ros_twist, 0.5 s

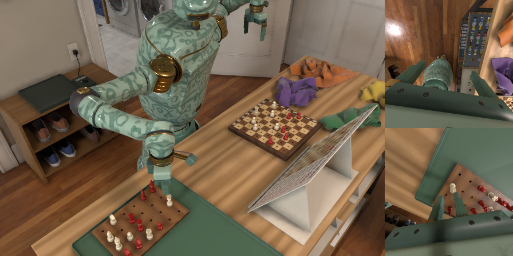R 349 -570 868, 0 1 -100, 51 -86 -1, 24. L 263 428 946, 1 0 -100, 89 -46 1, 110. Base. Camera 742 -1084 1630, -38 67 -64, 88 47 -3

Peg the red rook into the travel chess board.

right_twist: {linear: {x: -0.094, y: -0.188, z: -0.013}, angular: {x: 0.00, y: 0.00, z: 0.00}}
right_gripper: {position: 0.024}
left_twist: {linear: {x: 0.000, y: -0.001, z: 0.000}, angular: {x: 0.00, y: 0.00, z: 0.00}}
left_gripper: {position: 0.110}
cmd_vel: {linear: {x: 0.000, y: 0.000}, angular: {z: 0.000}}
